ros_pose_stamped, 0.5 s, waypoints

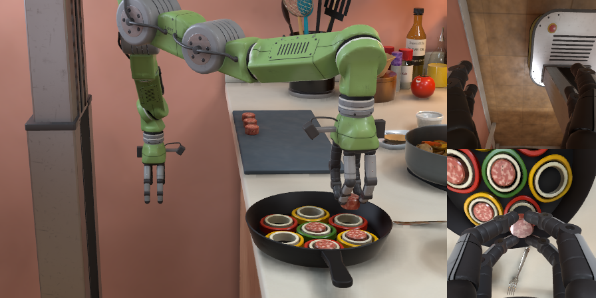R 482 -533 983, 0 0 -100, -13 99 0, 6, tips 18 -11 145, 18 11 146, -18 12 146, -18 -12 146. L 86 283 679, 0 0 -100, 0 -100 0, 126, tips 18 74 147, 18 -74 147, -18 -74 147, -18 74 147. Base. Camera 211 -1710 1455, 4 95 -31, 100 -4 0
right_pose: {position: {x: 0.4817, y: -0.5332, z: 0.9834}, orientation: {x: -0.065, y: 0.998, z: 0.002, w: 0.001}}
right_gripper: {position: 0.0060}
right_thumb: {thumb_x: 0.0185, thumb_y: -0.0108, thumb_z: 0.1455}
right_index: {index_x: 0.0184, index_y: 0.0112, index_z: 0.1458}
right_middle: {middle_x: -0.0184, middle_y: 0.0123, middle_z: 0.1457}
right_ring: {ring_x: -0.0184, ring_y: -0.0118, ring_z: 0.1460}
left_pose: {position: {x: 0.0860, y: 0.2829, z: 0.6790}, orientation: {x: -1.000, y: 0.001, z: 0.001, w: 0.001}}
left_gripper: {position: 0.1261}
left_thumb: {thumb_x: 0.0184, thumb_y: 0.0740, thumb_z: 0.1466}
left_index: {index_x: 0.0184, index_y: -0.0741, index_z: 0.1465}
left_middle: {middle_x: -0.0184, middle_y: -0.0741, middle_z: 0.1465}
left_ring: {ring_x: -0.0184, ring_y: 0.0740, ring_z: 0.1466}
base: {forward: 0.0000, left: 0.0000, turn_left: 0.000}

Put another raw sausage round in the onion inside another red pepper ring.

right_pose: {position: {x: 0.4829, y: -0.5323, z: 0.9813}, orientation: {x: -0.065, y: 0.998, z: -0.002, w: 0.002}}
right_gripper: {position: 0.0000}
right_thumb: {thumb_x: 0.0184, thumb_y: -0.0094, thumb_z: 0.1454}
right_index: {index_x: 0.0184, index_y: 0.0065, index_z: 0.1439}
right_middle: {middle_x: -0.0184, middle_y: 0.0086, middle_z: 0.1442}
right_ring: {ring_x: -0.0184, ring_y: -0.0078, ring_z: 0.1450}
left_pose: {position: {x: 0.0860, y: 0.2831, z: 0.6789}, orientation: {x: -1.000, y: 0.001, z: 0.001, w: 0.001}}
